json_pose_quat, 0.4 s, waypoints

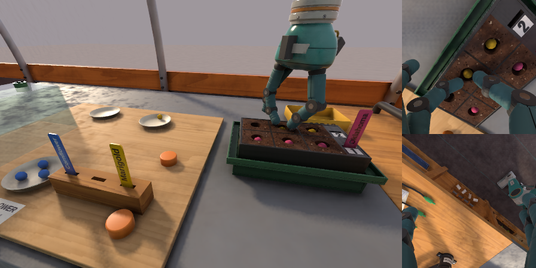R 166 -523 224, 0 0 -100, -71 70 0, 126, tips 0 -75 146, 12 74 147, -12 74 147. L 525 -26 77, 0 0 -100, -76 -65 0, 38, tips 0 13 145, 12 -69 147, -12 -14 147. Base. Head 18 29. Camera 191 28 208, 83 27 -48, 31 -95 0
{"right": {"position": [0.166, -0.523, 0.224], "rotation": [0.001, -0.386, 0.923, 0.000], "gripper": 0.126, "thumb": [0.000, -0.075, 0.146], "index": [0.012, 0.074, 0.147], "middle": [-0.012, 0.074, 0.147]}, "left": {"position": [0.525, -0.026, 0.077], "rotation": [0.001, 0.908, -0.420, 0.000], "gripper": 0.038, "thumb": [0.000, 0.013, 0.145], "index": [0.012, -0.069, 0.147], "middle": [-0.012, -0.014, 0.147]}, "base": [0.000, 0.000, 0.000], "head": [0.318, 0.498]}

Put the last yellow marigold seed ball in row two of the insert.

{"right": {"position": [0.166, -0.523, 0.223]}, "left": {"position": [0.525, -0.025, 0.080], "rotation": [0.001, 0.909, -0.418, 0.000], "gripper": 0.040, "thumb": [0.000, 0.015, 0.146], "index": [0.012, -0.069, 0.146], "middle": [-0.012, -0.015, 0.147]}, "head": [0.316, 0.497]}
